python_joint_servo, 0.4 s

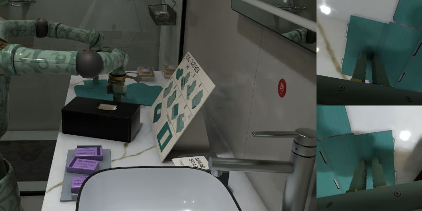R joints 109 38 -104 94 120 -93 88, 558 -197 15, 0 0 -100, -9 -100 0, 12. L joints 98 34 -89 84 117 -104 77, 596 187 15, 2 -1 -100, -9 -100 1, 12. Torso joints 196. Base. Camera -16 -1657 658, 43 82 -37, 89 -45 5
right.servo_j([1.897, 0.666, -1.819, 1.642, 2.095, -1.625, 1.537])
right.gripper.move(0.012)
left.servo_j([1.714, 0.588, -1.546, 1.462, 2.034, -1.811, 1.352])
left.gripper.move(0.012)
torso.move(0.196)
base.move(0.000, 0.000, 0.000)

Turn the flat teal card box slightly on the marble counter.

right.servo_j([1.901, 0.644, -1.797, 1.579, 2.121, -1.656, 1.441])
left.servo_j([1.738, 0.628, -1.566, 1.540, 2.068, -1.817, 1.464])
torso.move(0.195)
